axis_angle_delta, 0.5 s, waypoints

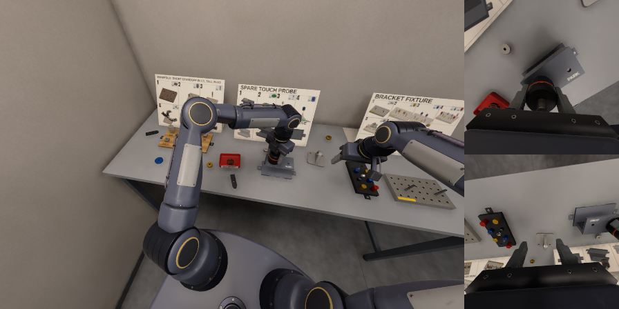R 527 -239 191, 33 6 -94, -16 99 0, 59. L 531 9 108, 0 0 -100, -52 -86 0, 52. Base. Camera 45 27 666, 59 23 -77, 37 -93 0

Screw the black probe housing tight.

right position: 0.0 0.0 0.0
left position: 0.0 0.0 0.0; rotation: 0.20 -0.18 -0.96 1.7; gripper: 6.5
